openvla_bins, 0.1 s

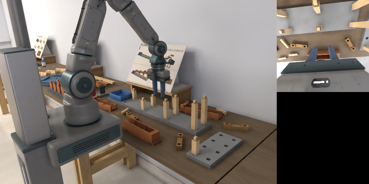R 103 7 1126, 6 94 32, 65 21 -73, 38. Base. Camera 548, -5 -95 -32

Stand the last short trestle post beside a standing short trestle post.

137 134 109 128 128 128 89 128 128 128
